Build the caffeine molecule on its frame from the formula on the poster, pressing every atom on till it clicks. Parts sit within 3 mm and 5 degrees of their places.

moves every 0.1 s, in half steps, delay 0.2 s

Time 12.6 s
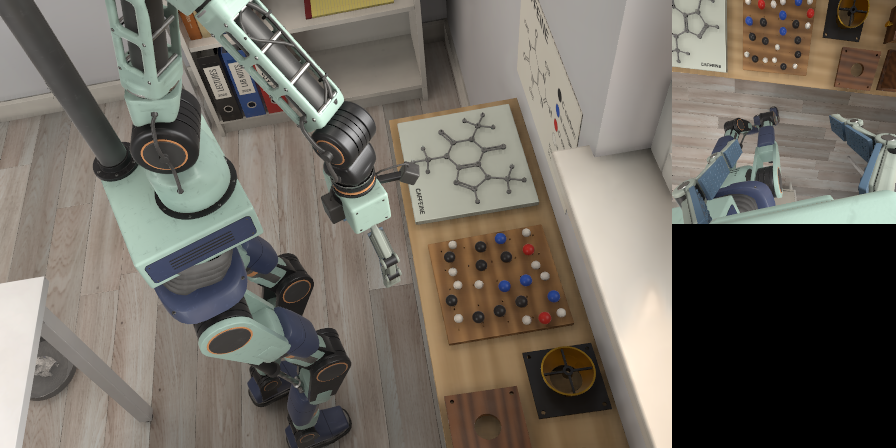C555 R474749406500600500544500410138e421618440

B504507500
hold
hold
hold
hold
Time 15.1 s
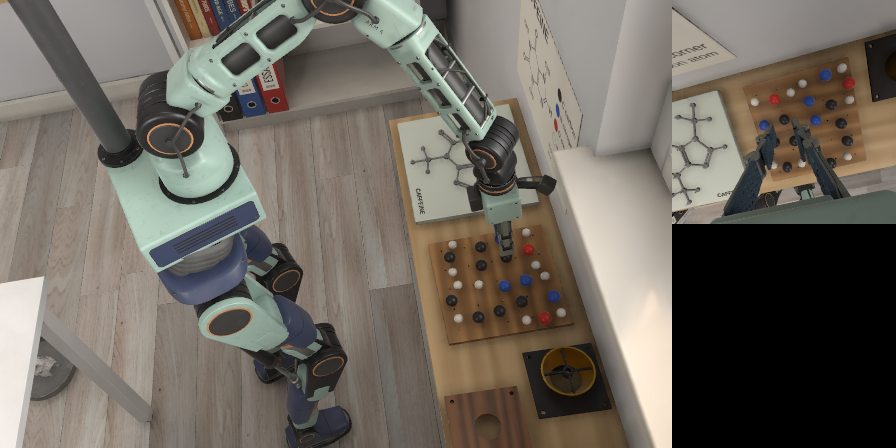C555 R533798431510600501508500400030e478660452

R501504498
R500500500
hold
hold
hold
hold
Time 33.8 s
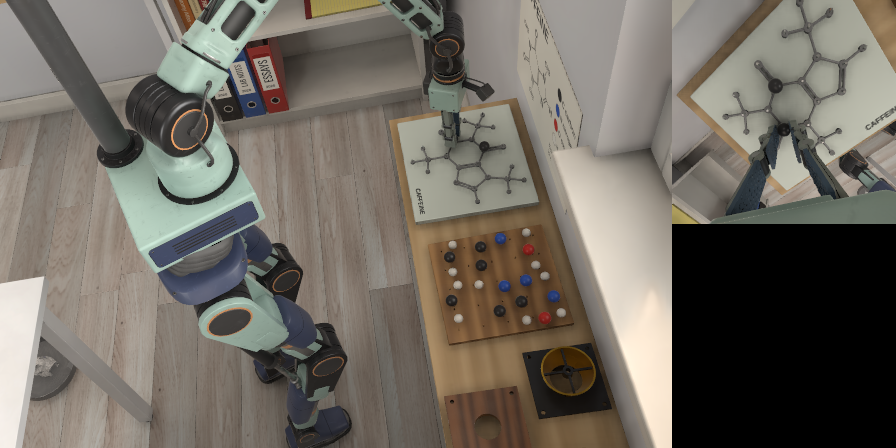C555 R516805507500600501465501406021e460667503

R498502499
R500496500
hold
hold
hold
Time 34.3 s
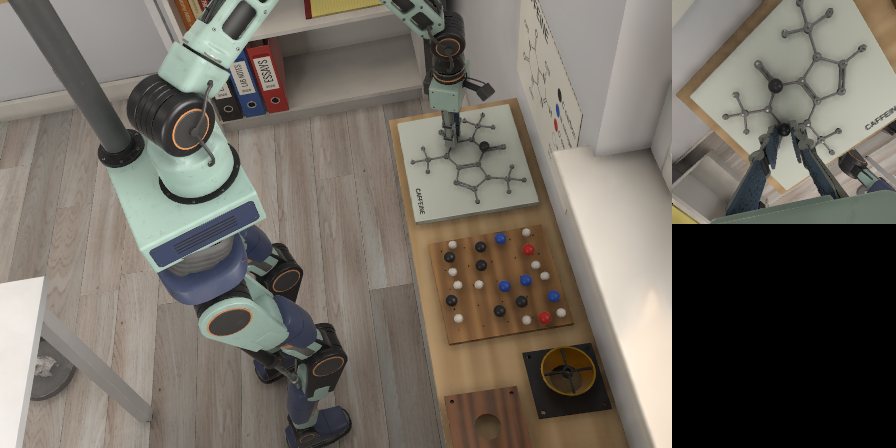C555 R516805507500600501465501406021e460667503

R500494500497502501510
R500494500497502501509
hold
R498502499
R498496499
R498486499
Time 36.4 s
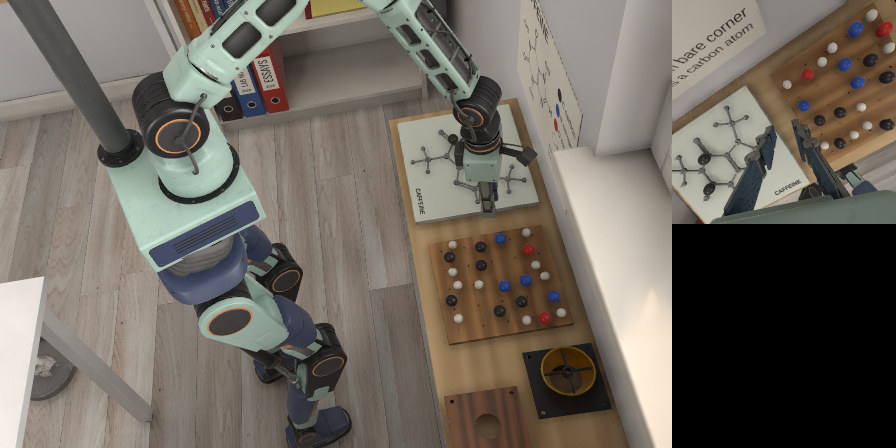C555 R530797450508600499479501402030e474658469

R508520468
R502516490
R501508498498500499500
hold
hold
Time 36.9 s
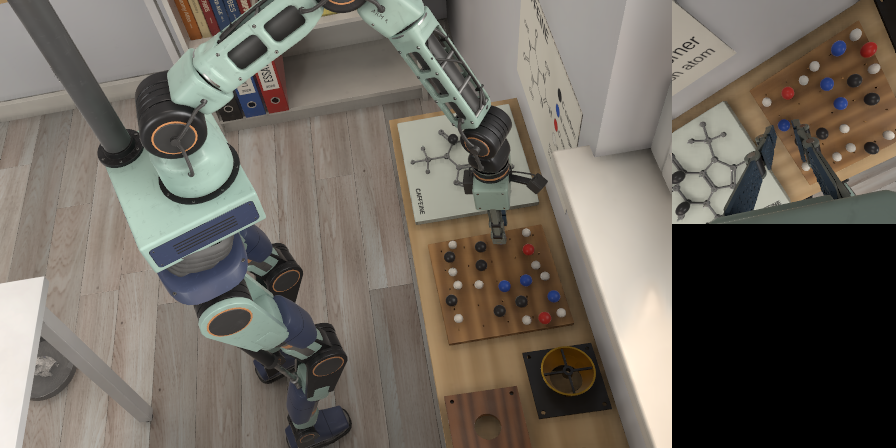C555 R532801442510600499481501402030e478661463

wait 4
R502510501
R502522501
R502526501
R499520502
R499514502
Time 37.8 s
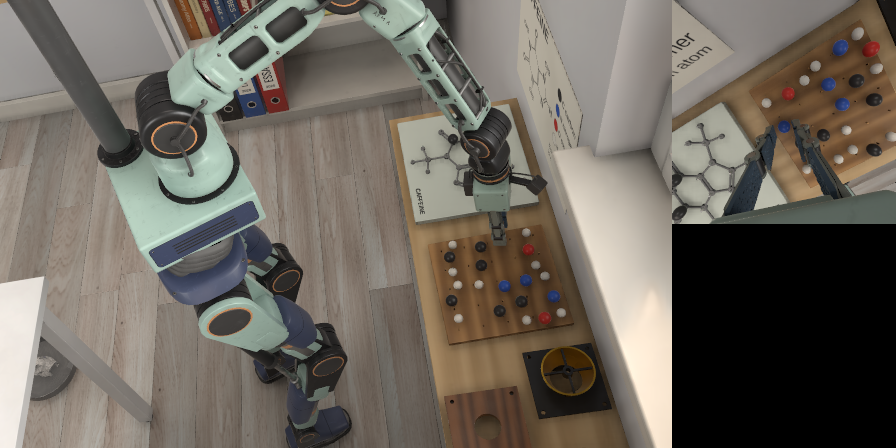C555 R532804442509600499481500402030e479664463

R500508500
R500504500
R500502500
R500502500500500500470
hold
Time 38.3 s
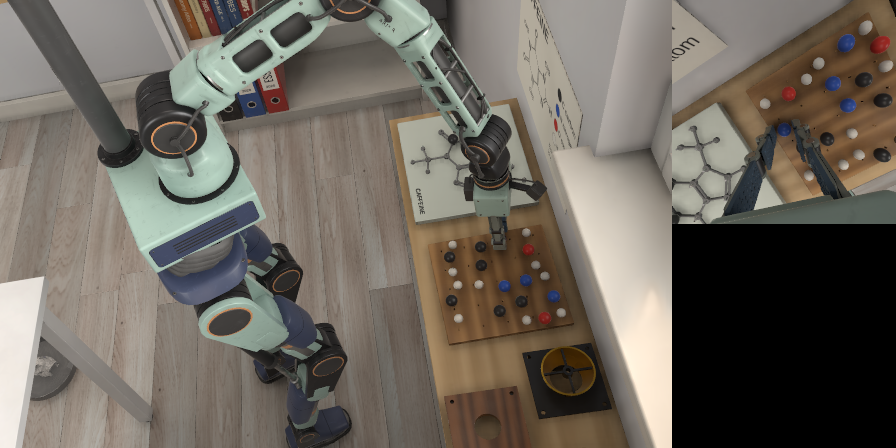C555 R532807442510600499481501402030e480665462

hold
hold
hold
hold
hold
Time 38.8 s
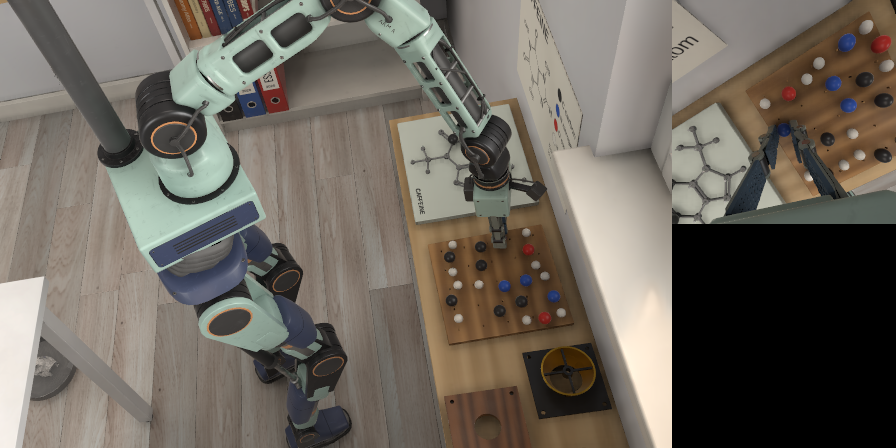C555 R533807442510600499481501402021e480666462

hold
R500488500
R499476502
R498460514
R497450531
R496458559
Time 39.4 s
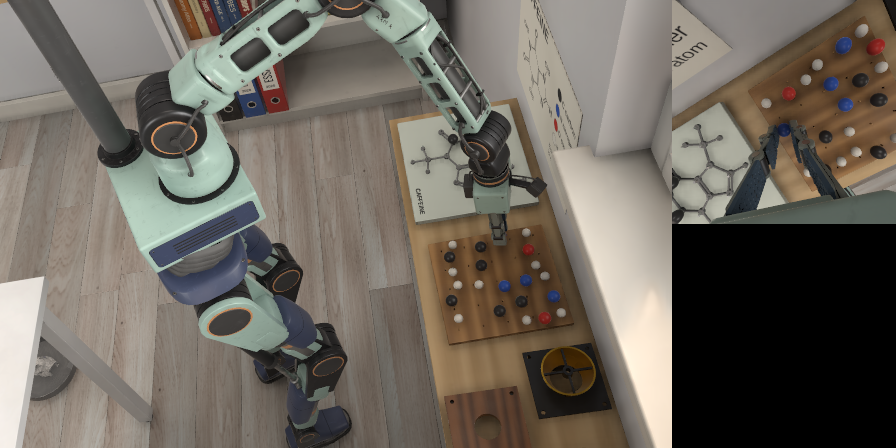C555 R532802443510599499481501402021e478662463

R493472584
R492488597
R492496602
R491500599
R491502599
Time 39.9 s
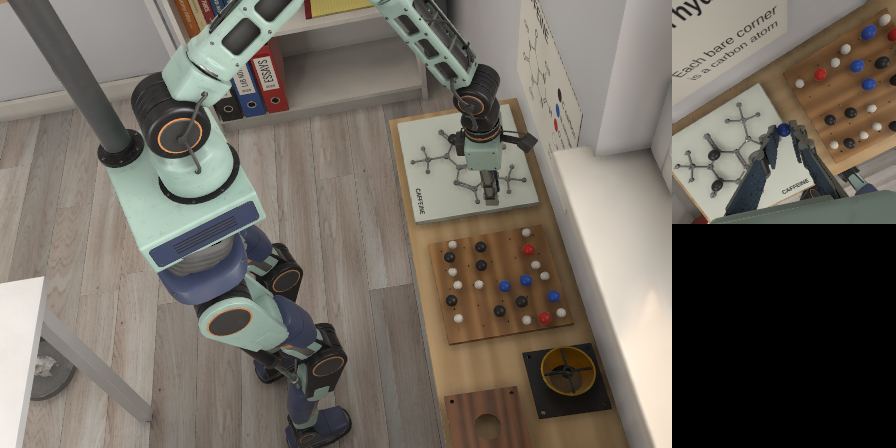C555 R530795465510600498481500402021e470658479

R492502597e472512562
R492500597e471514561
R491500599e470514557
R492504597e472518553
R493510589e477522547
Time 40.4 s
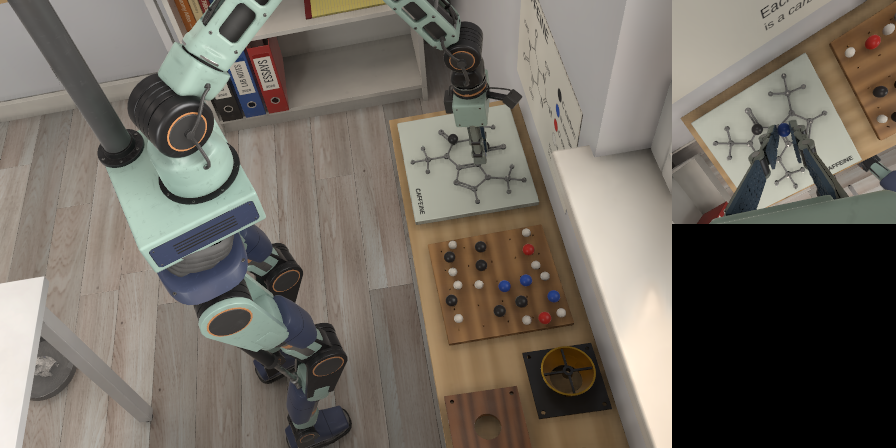C555 R527796492509600498481500402021e462661495

R492516571e484524537
R496516544503500499500e493518521
R498516519e500514509
R501508507e502506501
R501504503500500500500e503502499
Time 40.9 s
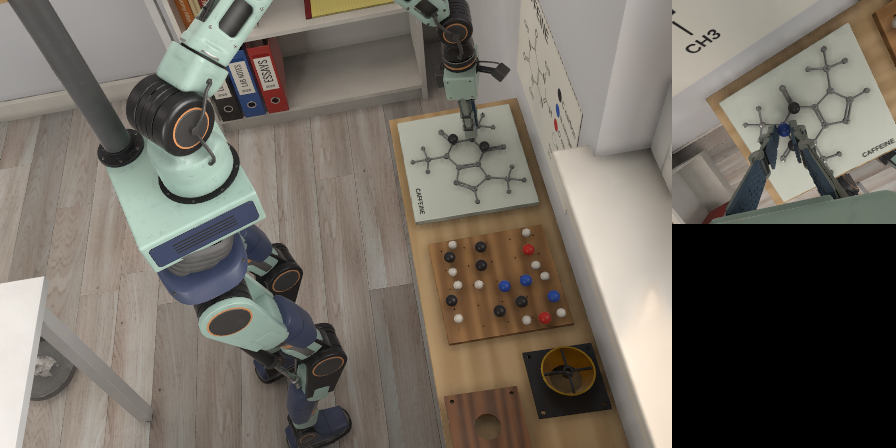C555 R526799508510600499481500402021e459667504

hold
hold
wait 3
R498508499
R498514499
R498518499
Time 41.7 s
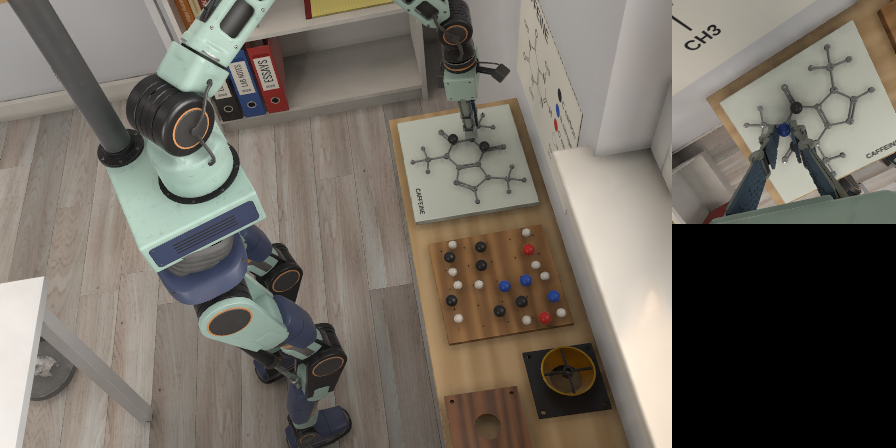C555 R526800508510600499481500402021e459667504

R500518500
R498520499
R497524497
R495526496
R494532495
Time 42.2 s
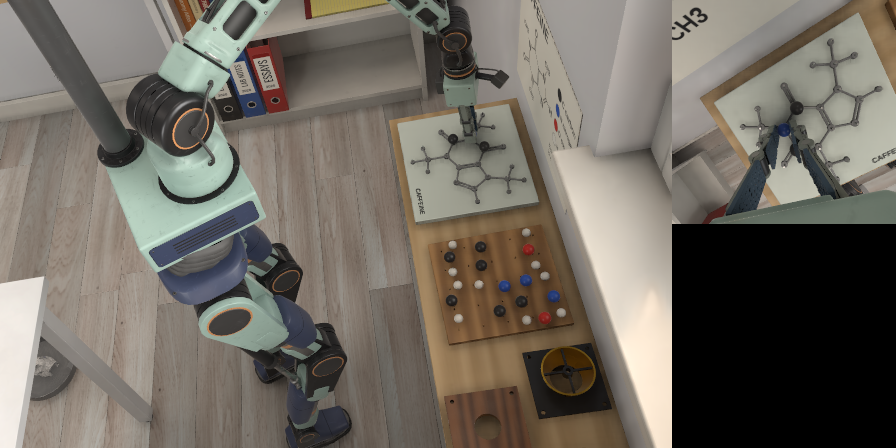C555 R525805508510600499481501402021e461670504

R492534494
R494532495
R495522496
R499510497
R499508497
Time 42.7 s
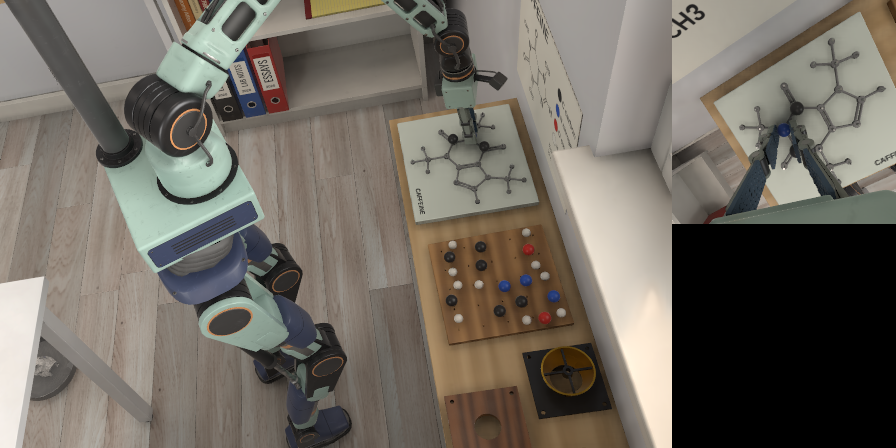C555 R525805508511599499481502402021e461670504

hold
hold
R498502499
R500496500
R500494500
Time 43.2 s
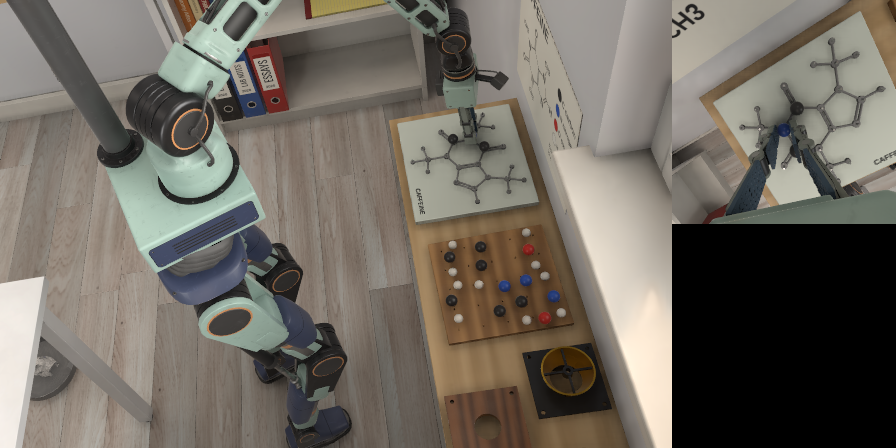C555 R525805508510599499481501402021e461670504

hold
hold
R500494500500500500510
R500494500500500500509
hold
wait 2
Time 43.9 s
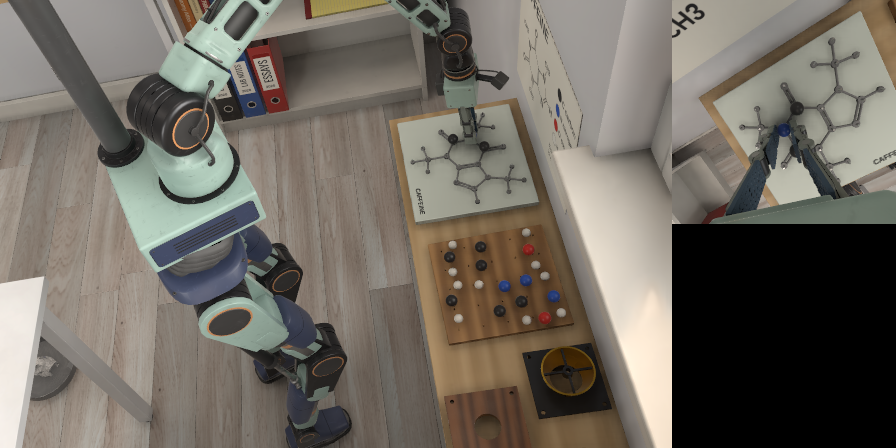C555 R526805508510600499482501402021e461670504

hold
R498496499
R498484499
R500474485
R500468461499498502500
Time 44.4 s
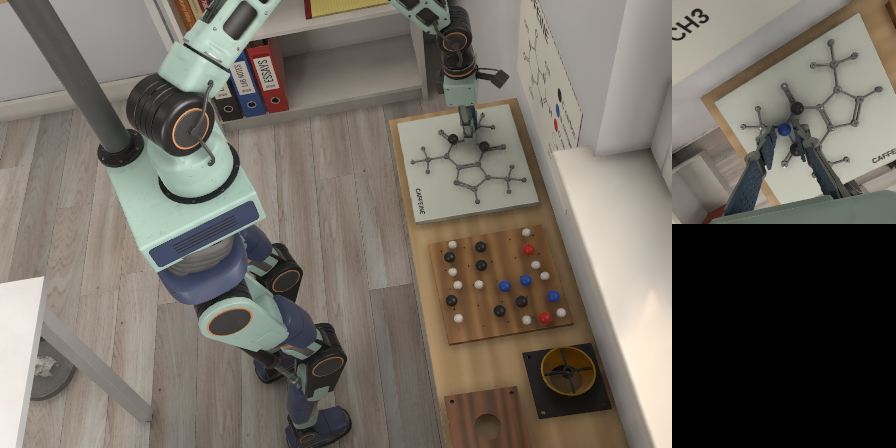C555 R525803508510600499481501402030e460668504

R500472432499496502500
R500482412501494503500
R499494399500494504500
R501500395500492504500
R499500394501492503500e527486440
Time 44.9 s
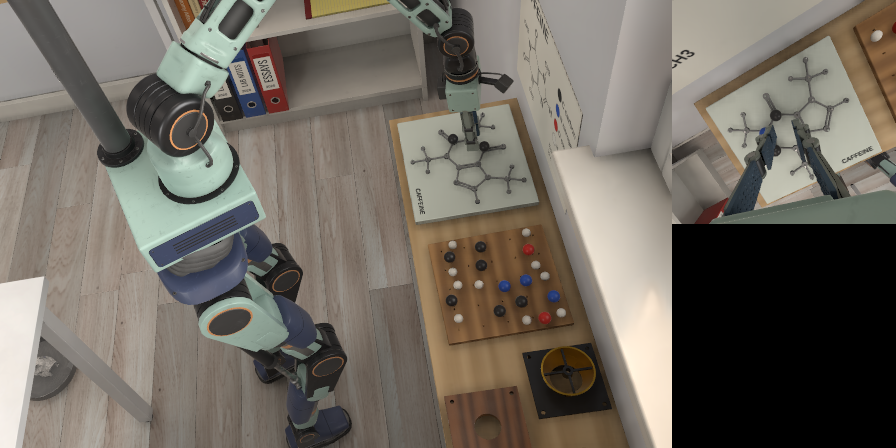C555 R526796492508600499485501401030e464660492

R499500394499492502500e525488439
R499500394498494504500e527492435
R498500396500494504500e526494433
R499500394500492504500
R501500395499492502500
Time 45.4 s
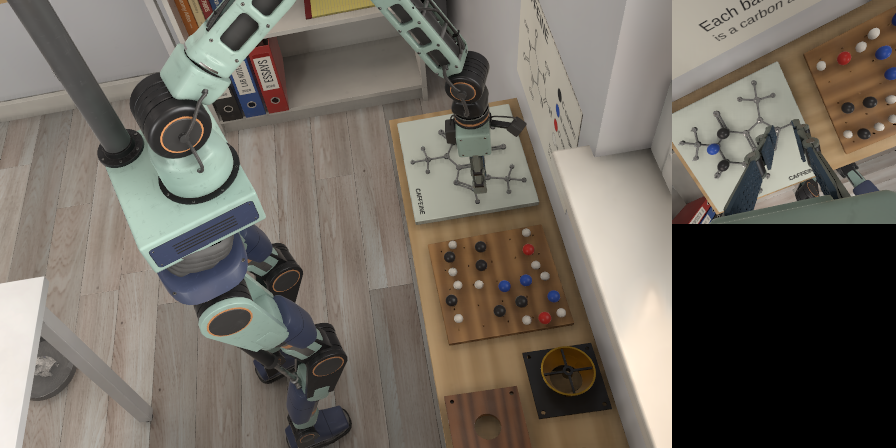C555 R526796464506600500492500400030e471657474

R502500398499492502500
R500500397499494502500
R497500398500494504500
R498500396500492504500
R501500395499492502500
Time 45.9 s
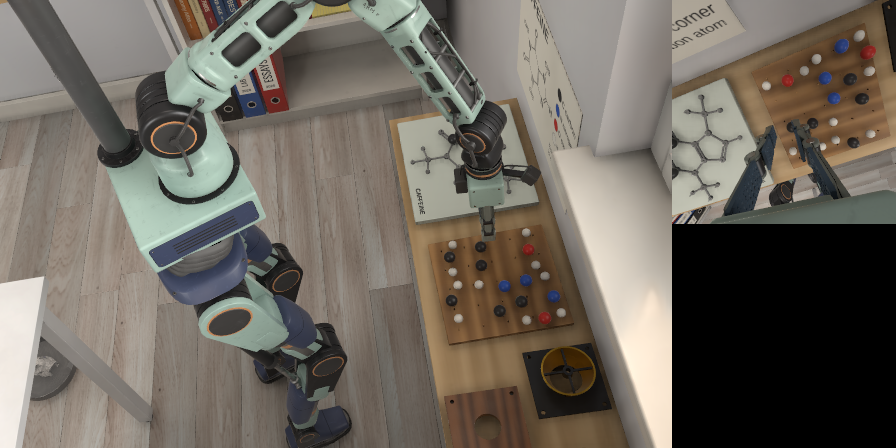C555 R526796436503600501499501400030e476657455

R498502396499494502500
R498508405499494502500
R499516414499494502500
R500522441499496502500e512530468
R500520470499498502500
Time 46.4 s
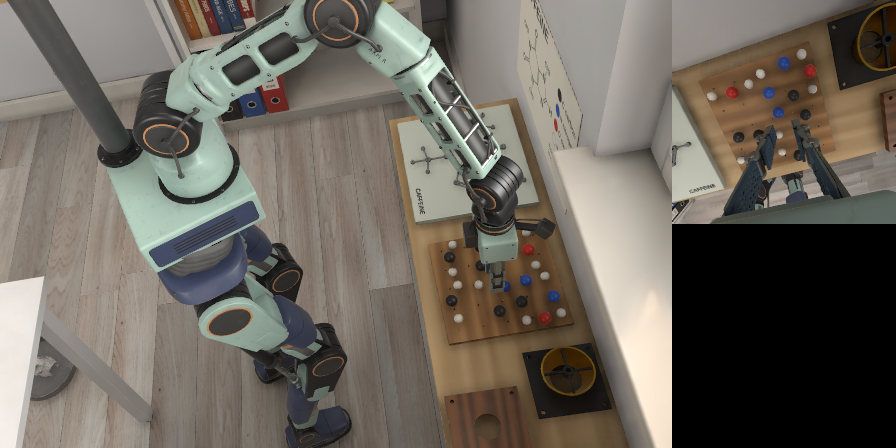C555 R526798408501600501505501400030e479662438

R500516489
R502506496
hold
R500500500
hold
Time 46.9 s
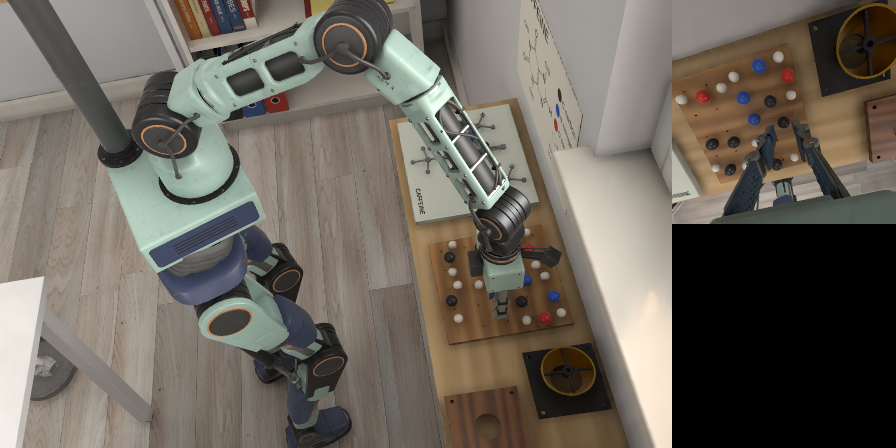C555 R526801402500600501507501400030e480666436

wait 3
R500510500
R500520500
R500524500
R500520500
R500514500
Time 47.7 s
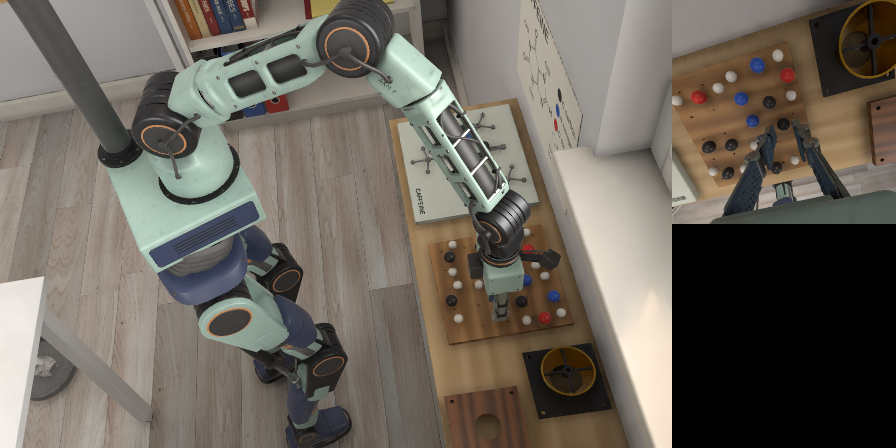C555 R526805402500600501507501400030e481668435

R502508501
R502504501
hold
hold
R500500500500500500470
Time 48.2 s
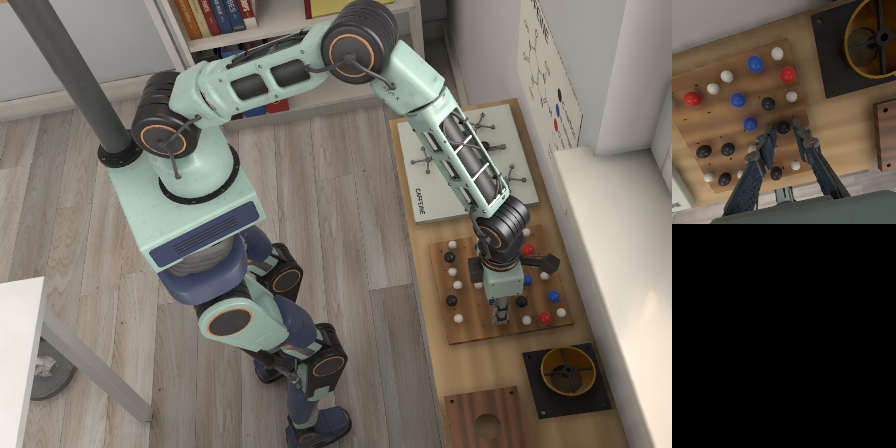C555 R526807402500600501507501400030e482670435

hold
hold
hold
hold
hold
hold
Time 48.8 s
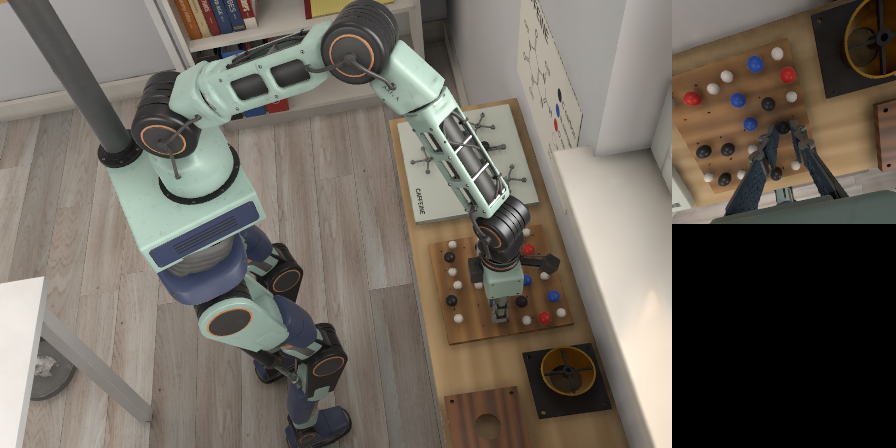C555 R526807402500600501507501400021e482670435

hold
R500488500
R498474504
R498456519
R496448540
R492458571
